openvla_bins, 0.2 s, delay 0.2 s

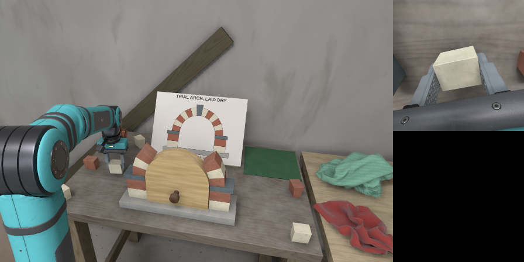R -336 143 1100, -2 88 48, -100 -2 0, 50. Base. Camera 696, 2 -88 -48

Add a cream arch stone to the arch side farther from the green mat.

140 104 99 119 100 110 94 128 128 128
